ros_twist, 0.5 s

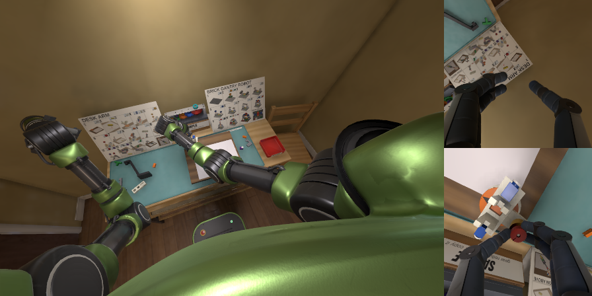R 633 31 112, -1 2 -100, -50 87 2, 16, tips 0 -19 144, 12 14 145, -12 16 146. L 634 445 422, 63 21 -75, 40 74 54, 36, tips 0 27 145, 12 -26 146, -12 -26 146. Base. Camera 97 -19 891, 47 -17 -87, -33 -94 0

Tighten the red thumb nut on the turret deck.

right_twist: {linear: {x: 0.001, y: -0.001, z: -0.002}, angular: {x: -0.02, y: -0.01, z: -1.01}}
right_gripper: {position: 0.001}
right_thumb: {thumb_x: 0.000, thumb_y: 0.000, thumb_z: 0.000}
right_index: {index_x: 0.000, index_y: 0.000, index_z: 0.000}
right_middle: {middle_x: 0.000, middle_y: -0.003, middle_z: -0.001}
left_twist: {linear: {x: 0.000, y: 0.000, z: 0.000}, angular: {x: 0.00, y: 0.00, z: 0.00}}
left_gripper: {position: 0.036}
left_thumb: {thumb_x: 0.000, thumb_y: 0.000, thumb_z: 0.000}
left_index: {index_x: 0.000, index_y: 0.000, index_z: 0.000}
left_middle: {middle_x: 0.000, middle_y: 0.000, middle_z: 0.000}
cmd_vel: {linear: {x: 0.000, y: 0.000}, angular: {z: 0.000}}
